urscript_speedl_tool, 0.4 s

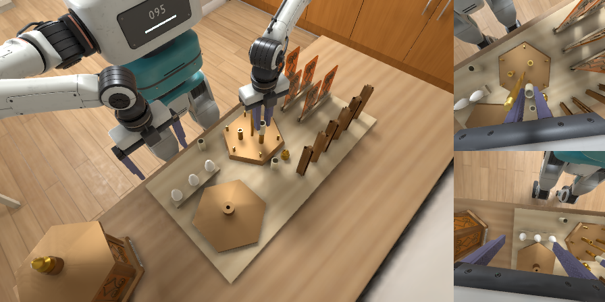R -221 568 329, 0 100 0, 75 0 66, 128. L 58 639 482, 0 100 0, 91 0 41, 24. Base. Camera 781, -7 85 52, 100 8 0

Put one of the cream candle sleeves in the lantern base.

speedl(in_tool([0.000, 0.000, 0.000, 0.00, 0.00, 0.00]), a=5) # right
rq_move(0) # right
speedl(in_tool([0.002, 0.004, 0.022, 0.00, 0.00, 0.00]), a=5) # left
rq_move(227) # left
set_base([0.000, 0.000, 0.000])
